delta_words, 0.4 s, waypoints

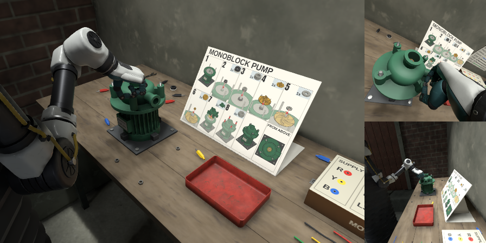R -157 401 715, -1 100 9, 88 -3 47, 3, tips 17 34 106, 18 60 109, 6 43 74, -10 40 66, -21 39 60. Base. Camera 592, -1 57 82, 100 1 0

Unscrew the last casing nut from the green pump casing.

R right 1 up 1 away 1 ccw 10 tipright 2 close 2t501507496i502490494m500500497r500500497l501500497 B500500500
